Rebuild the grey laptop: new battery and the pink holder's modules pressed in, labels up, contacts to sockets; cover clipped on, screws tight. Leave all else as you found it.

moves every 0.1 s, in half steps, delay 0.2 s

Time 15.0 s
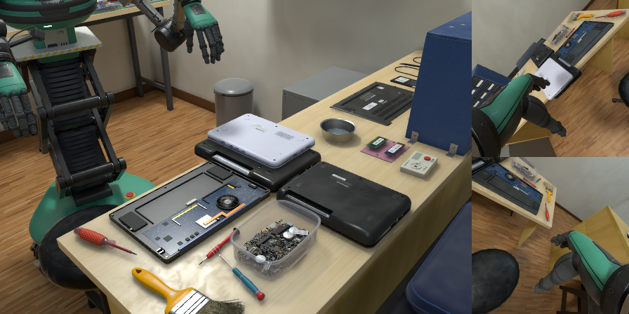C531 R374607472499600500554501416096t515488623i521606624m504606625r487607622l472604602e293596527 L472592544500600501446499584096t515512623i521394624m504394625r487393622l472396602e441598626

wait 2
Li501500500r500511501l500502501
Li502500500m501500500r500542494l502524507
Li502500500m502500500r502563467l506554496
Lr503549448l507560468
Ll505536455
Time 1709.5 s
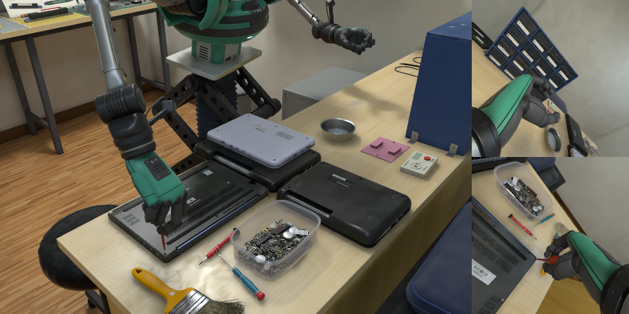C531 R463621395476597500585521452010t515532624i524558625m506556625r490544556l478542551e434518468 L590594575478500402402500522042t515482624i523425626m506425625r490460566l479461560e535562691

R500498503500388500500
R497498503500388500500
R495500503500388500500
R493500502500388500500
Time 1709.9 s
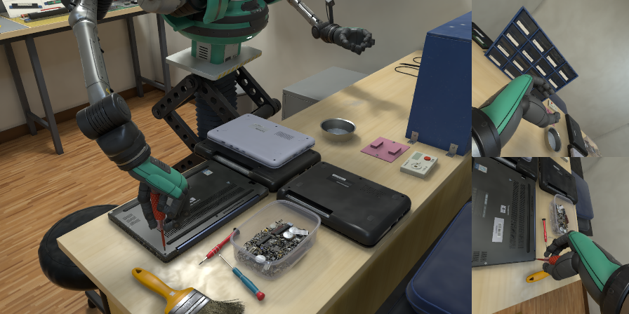C531 R464621395484597482593521530010t515532624i524558625m506556625r490544556l478542551e429533466 L590595575478500402402500522042t515482624i523425626m506425625r490460566l479461560e535562691

R492500501499390502500
R492500501500390503500
R492500501499390504500
R494500501497390503500
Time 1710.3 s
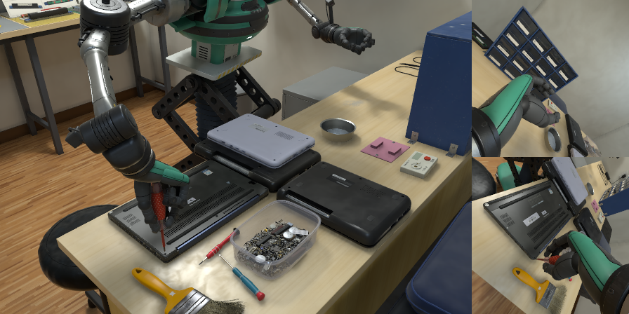C531 R463622395503597476542521588010t515532624i524558625m506556625r490544556l478542551e435550461 L590594575479500402402500521042t515482624i523425626m506425625r490460566l479461560e535562691

R493500499497388503500
R494500498500388503500
R494498498499388502500
R495500496497390503500
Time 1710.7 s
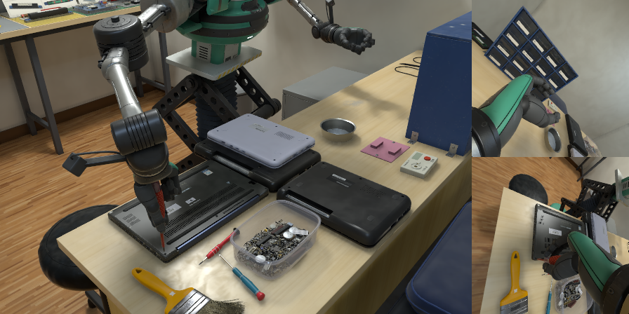C531 R463622396519597485465521591010t515532624i524558625m506556625r490544556l478542551e442558459 L590594575479500402402500521042t515482624i523425626m506425625r490460566l479461560e535562691

R494500498497390503500
R497500497499388502500
R500498497500388500500
R501500498500390500500
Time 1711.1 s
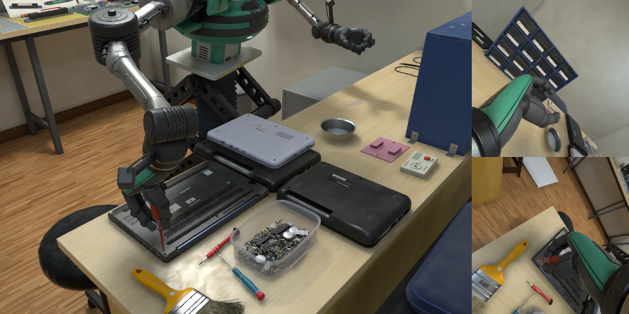C531 R462622395524597503410521537010t515532624i524558625m506556625r490544556l478542551e439555459 L590594575479500402402500521042t515482624i523425626m506425625r490460566l479461560e535562691

R501500498498390499500
R503500497498390499500
R503500500498396499500e472442521
R502500501498434499500
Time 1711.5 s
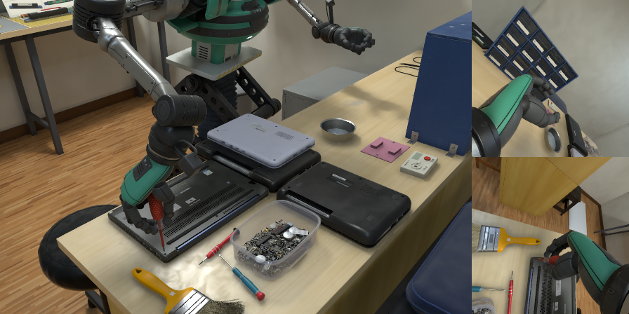C531 R462622395514597520411521460010t515532624i524558625m506556625r490544556l478542551e432544463 L590595575479500402402500521042t515482624i523425626m506425625r490460566l479461560e535562691

R500498500498476499500
hold
hold
hold
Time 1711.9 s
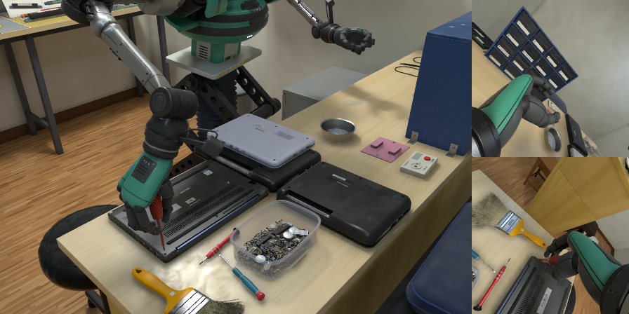C531 R462622395505597523434521428010t515532624i524558625m506556625r490544556l478542551e428536466 L590595575479500402402500521042t515482624i523425626m506425625r490460566l479461560e535562691

hold
hold
R501496498
hold
hold
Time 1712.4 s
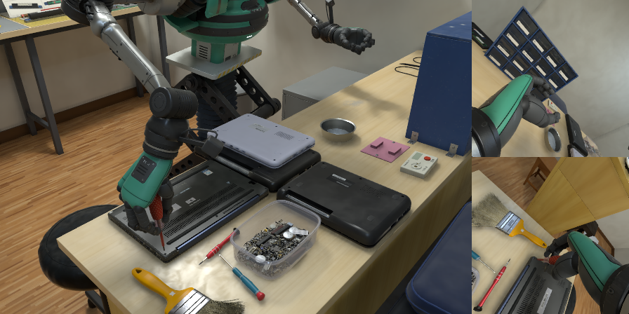C531 R462622395506597523433521428010t515532624i524558625m506556625r490544556l478542551e428536466 L590594575479500402402500521042t515482624i523425626m506425625r490460566l479461560e535562691

hold
R500506500
R500510500
R500510500
R500506500
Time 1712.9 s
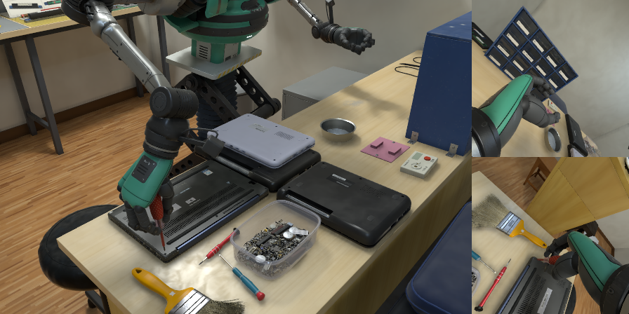C531 R462622395506597523433521428010t515532624i524558625m506556625r490544556l478542551e428536466 L590594575479500402402500521042t515482624i523425626m506425625r490460566l479461560e535562691

R500504500
hold
hold
hold
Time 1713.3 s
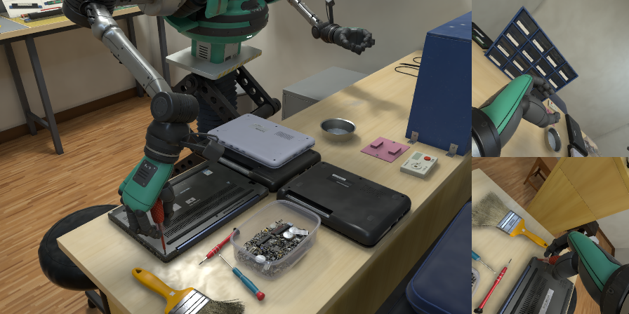C531 R462624395506597523433521428010t515532624i524558625m506556625r490544556l478542551e429537465 L590595575479500402402500521042t515482624i523425626m506425625r490460566l479461560e535562691

hold
hold
R500502500
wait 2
R502502501500508500500
R502502501500522500500
R499504502500540500500
R499504502500554500500
R499504502503568500500
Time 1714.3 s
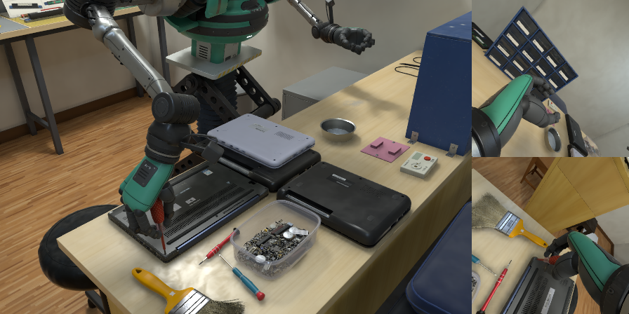C531 R462624395507597522428521433010t515532624i524558625m506556625r490544556l478542551e429538465 L590595575479500402402500521042t515482624i523425626m506425625r490460566l479461560e535562691

R499504502503582500500
R500504503500588500500
R500506503500588500500
R500504503503580500500
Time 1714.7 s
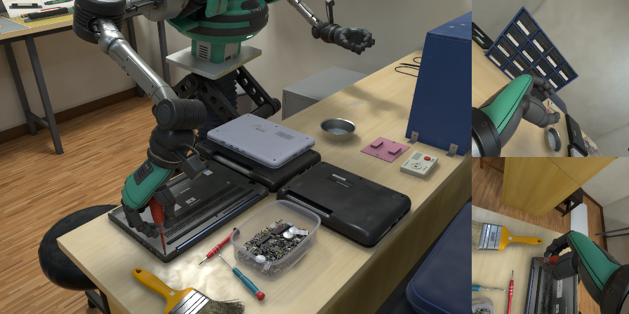C531 R462624395517597517406521474010t515532624i524558625m506556625r490544556l478542551e433546462 L590595575479500402402500521042t515482624i523425626m506425625r490460566l479461560e535562691

R500504503503568500500
R502506501500546500500
R500506500500522500500
hold
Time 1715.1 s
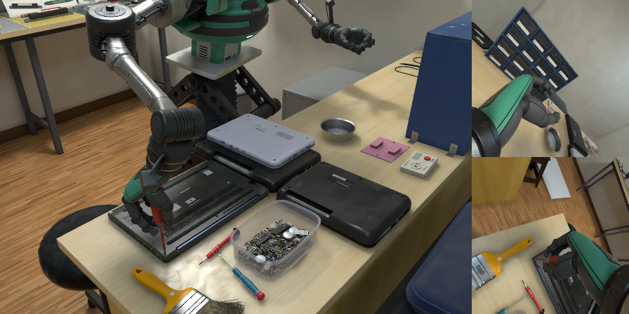C531 R462624396524597505407521529010t515532624i524558625m506556625r490544556l478542551e438554460 L590595575479500402402500521042t515482624i523425626m506425625r490460566l479461560e535562691

hold
hold
R500504500500508500500
R500504500500522500500
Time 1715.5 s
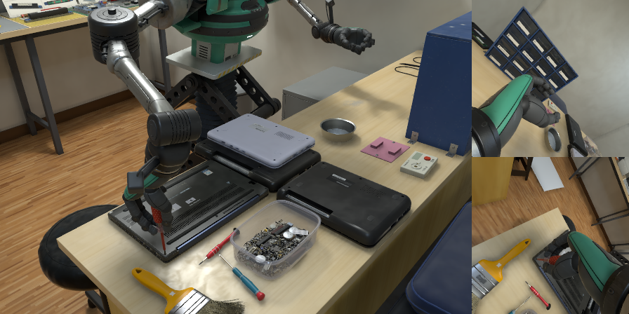C531 R462624396524597503410521538010t515532624i524558625m506556625r490544556l478542551e439555460 L590595575479500402402500521042t515482624i523425626m506425625r490460566l479461560e535562691

R502504501500540500500
R502504501500556500500
R500504503500570500500
R500506503500582500500
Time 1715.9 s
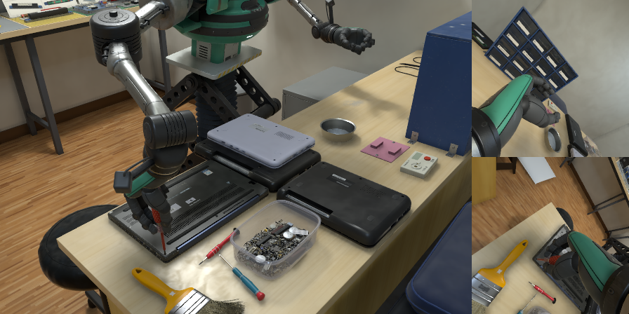C531 R462624396524597497420521556010t515532624i524558625m506556625r490544556l478542551e440556459 L590595575479500402402500521042t515482624i523425626m506425625r490460566l479461560e535562691

R502504504503588500500
R503504503503588500500
R502504501501580498500
R502506501500566500500
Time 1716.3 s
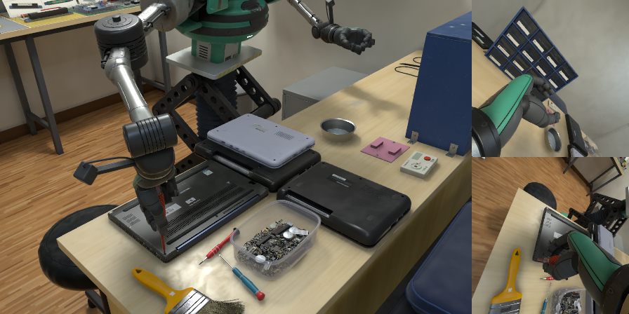C531 R463624396518597485464521591010t515532624i524558625m506556625r490544556l478542551e442558459 L590595575479500402402500521042t515482624i523425626m506425625r490460566l479461560e535562691

R502506501500546500500
R500506500502522501500
hold
hold
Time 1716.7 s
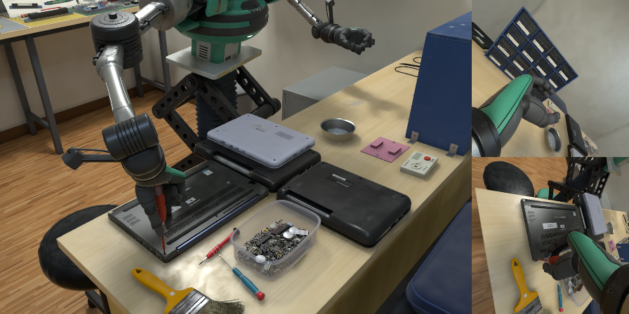C531 R463624396510597478504522598010t515532624i524558625m506556624r490544556l478542551e440557460 L590595575479500402402500521042t515482624i523425626m506425625r490460566l479461560e535562691

hold
R500504500501508498500
R500504500501524498500
R500506500500540500500
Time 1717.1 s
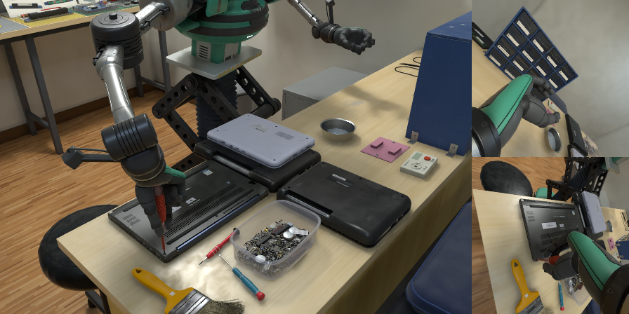C531 R463624396510597478505521598010t515532624i524558625m506556624r490544556l478542551e440557460 L590595575479500402402500521042t515482624i523425626m506425625r490460566l479461560e535562691

R503506500502556501500
R503506500503570500500
R503504500501582498500
R504504498501586498500
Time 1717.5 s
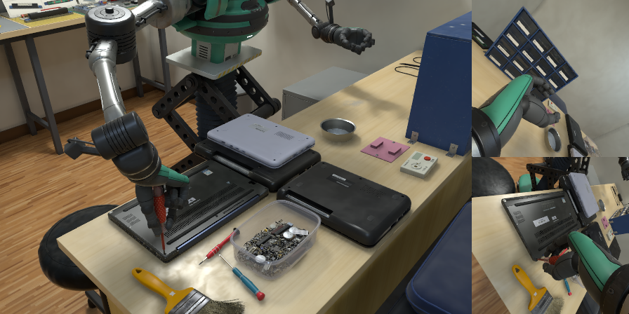C531 R463624396502597476536521591010t515532624i524558625m506556624r490544556l478542551e437555460 L590595575479500402402500521042t515482624i523425626m506425625r490460566l479461560e535562691

R503506497503588500500
R503506497503582500500
R501504498501568498500
R500504500501546498500
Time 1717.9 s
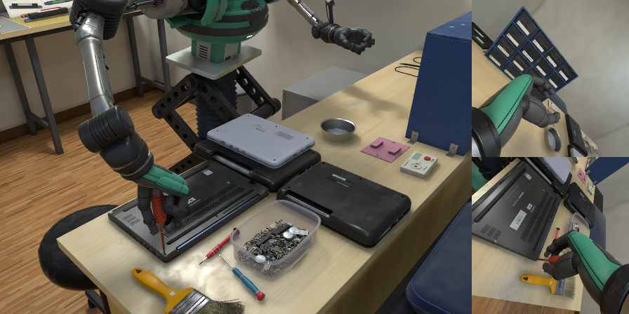C531 R463624395488597479582522553010t515532624i524558625m506556624r490544556l478542551e432542463 L590595575479500402402500521042t515482624i523425626m506425625r490460566l479461560e535562691

R497504500501522498500
hold
R500504500
hold
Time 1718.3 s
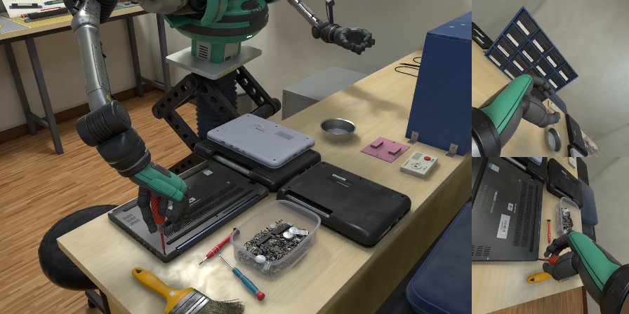C531 R463624395483597483593521529010t515532624i524558625m506556624r490544556l478542551e431534464 L590595575479500402402500521042t515482624i523425626m506425625r490460566l479461560e535562691

hold
R500504500500508500500
R500506500500524500500
R501506498502540501500
R501504498503554500500
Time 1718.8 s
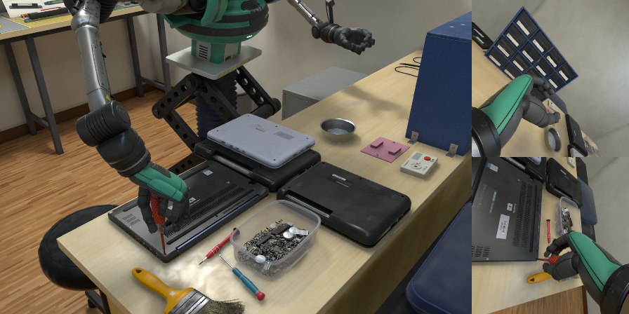C531 R463624395483597483594521527010t515532624i524558625m506556624r490544556l478542551e431534464 L590594575479500402402500521042t515482624i523425626m506425625r490460566l479461560e535562691

R501506498501570498500
R500506497500582500500
R500506497502588501500
R500506497502588501500
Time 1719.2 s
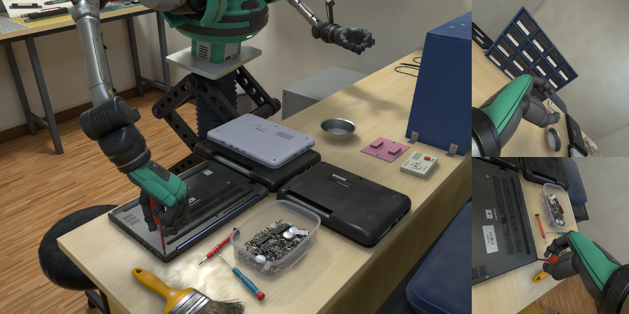C531 R463624395478597491597521490010t515532624i523558625m506556624r490544556l478542551e431527466 L590594575479500402402500521042t515482624i523425626m506425625r490460566l479461560e535562691

R500506497500580500500
R500504500500566500500
R500504500501546498500
R502506501501522498500
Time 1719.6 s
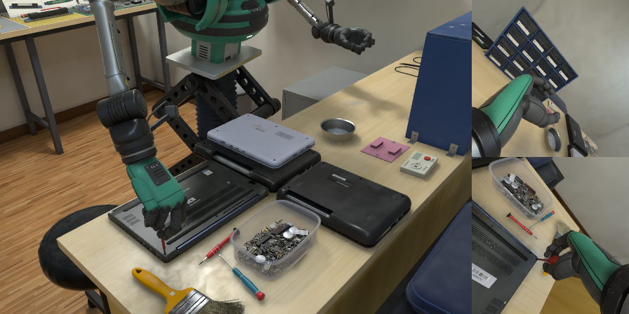C531 R463624395476597505574521436010t515532624i524558625m506556624r490544556l478542551e439516466 L590595575479500402402500521042t515482624i523425626m506425625r490460566l479461560e535562691

hold
hold
R502506501500500500500
hold
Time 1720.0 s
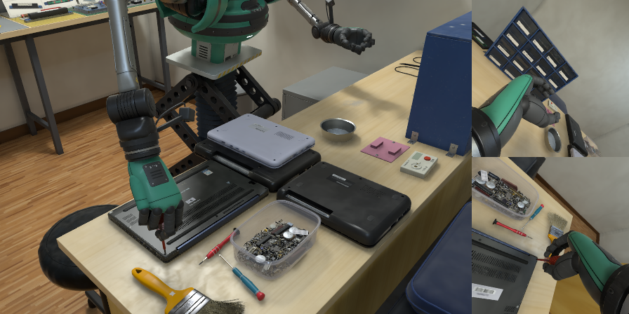C531 R463624395478597510559521422010t515532624i523558625m506556624r490544556l478542551e445513466 L590594575479500402402500521042t515482624i523425626m506425625r490460566l479461560e535562691

hold
R499494502
R499484502501494498500
R502482501498456499500
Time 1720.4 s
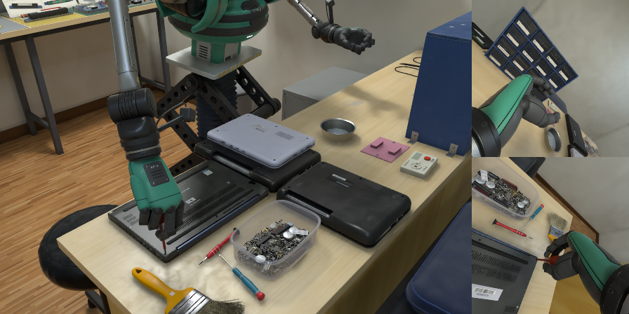C531 R463624395478597510559521422010t515532624i524558625m506556624r490544556l478542551e446513466 L590595575479500402402500521042t515482624i523425626m506425625r490460566l479461560e535562691

R503490503498414499500
R501498506498392499500
R499500504498388499500
R499500504500388500500
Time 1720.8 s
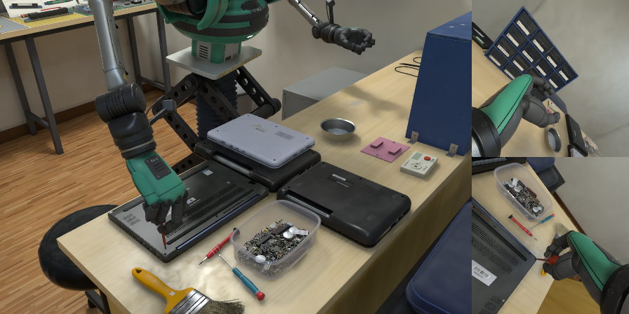C531 R464621395476597500585521452010t515532624i524558625m506556625r490544556l478542551e436516468 L590595575478500402402500522042t515482624i523425626m506425625r490460566l479461560e535562691

R499500504500388500500
R497500503500388500500
R496498502498388499500
R493500502499388502500
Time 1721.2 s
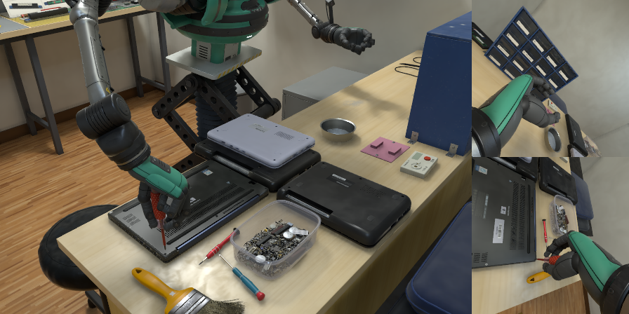C531 R464621395484597483593520530010t515532624i524558625m506556625r490544556l478542551e430531465 L590595575478500402402500522042t515482624i523425626m506425625r490460566l479461560e535562691

R492500501499388502500
R490500500499390502500
R493500499499390502500
R496500499497390503500
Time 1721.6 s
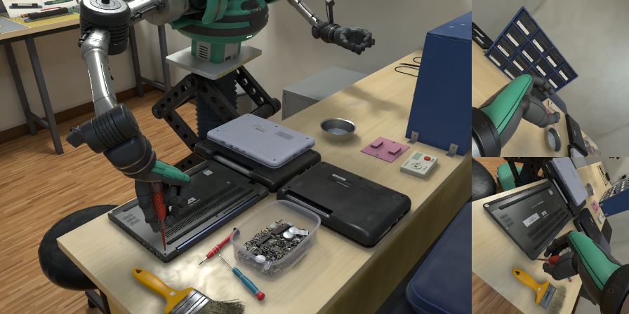C531 R463622395503597477542520589010t515532624i524558625m506556625r490544556l478542551e435550461 L590594575479500402402500521042t515482624i523425626m506425625r490460566l479461560e535562691

R496498499497390503500
R494498498497390503500
R495498496497388503500
R495500496497388503500
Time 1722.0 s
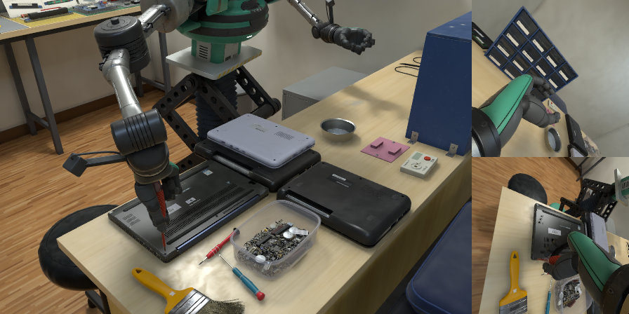C531 R463622396520597485465521592010t515532624i524558625m506556625r490544556l478542551e442559459 L590595575479500402402500521042t515482624i523425626m506425625r490460566l479461560e535562691

R495500496497388503500
R498500496497390500500
R500498497497390500500
R501500498499388502500
